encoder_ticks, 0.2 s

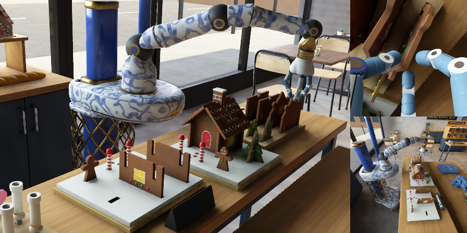R joints -17 59 26 44 -20 84 36, 604 279 151, -8 0 -100, 100 -4 -8, 23, tips 0 -20 146, 17 10 146, -17 10 146. Torso joints 578. Base. Camera 1176 -1193 573, -58 75 -33, 78 63 6
1856,2723,2344,2545,1823,3004,2463,23,0,-20,146,17,10,146,-17,10,146,578,0,0,2048

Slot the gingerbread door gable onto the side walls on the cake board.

1860,2724,2343,2565,1823,2983,2464,18,0,-17,147,15,8,147,-16,9,146,578,0,0,2048
